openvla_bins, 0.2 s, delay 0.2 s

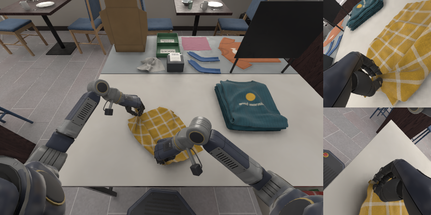R 18 221 565, 8 61 79, -99 12 1, 0, tips 15 48 121, 22 59 126, 4 53 123, -12 53 122, -28 54 109. L -130 35 708, 5 60 80, -97 21 -10, 0, tips 17 -44 121, 21 -59 125, 4 -58 124, -13 -56 122, -28 -58 109. Base. Head 5 52. Camera 1429, 0 -61 -79

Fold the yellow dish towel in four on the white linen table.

128 128 128 128 128 128 1 128 128 128 128 128 128 128 128 128 128 128 128 128 128 128 117 128 122 130 129 119 1 128 128 128 128 128 128 128 128 128 128 128 128 128 128 128 128 128 128 128 128
